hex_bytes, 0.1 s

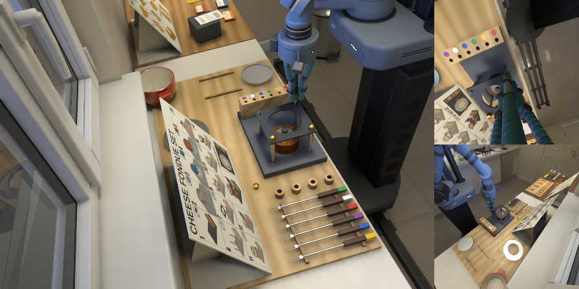R 137 698 813, 0 100 0, 83 0 56, 14. Base. Camera 1662, -10 73 68, 99 13 0

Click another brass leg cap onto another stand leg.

800802809800800800FF2800800800
